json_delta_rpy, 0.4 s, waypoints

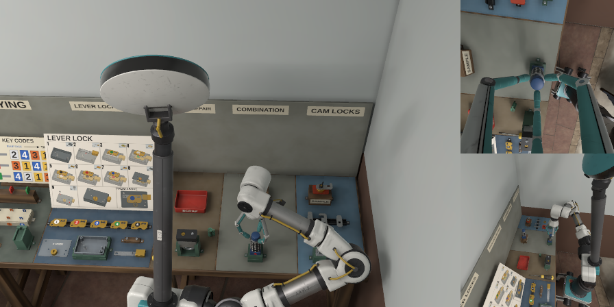R 444 -212 134, 0 0 -100, -97 24 0, 36, tips 0 -24 199, 21 12 200, -22 12 200. Base. Camera -536 -409 1668, 64 18 -74, 23 -97 -3

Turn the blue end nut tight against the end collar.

{"arm": {"position": {"x": 0.0, "y": 0.0, "z": -1.0}, "rotation": {"roll": 0.1, "pitch": 0.0, "yaw": 59.4}, "grip": 0.20, "thumb": {"thumb_x": 0.0, "thumb_y": 0.5, "thumb_z": 0.7}, "index": {"index_x": 0.1, "index_y": 0.0, "index_z": -0.1}, "middle": {"middle_x": -0.3, "middle_y": -0.3, "middle_z": -0.1}}}
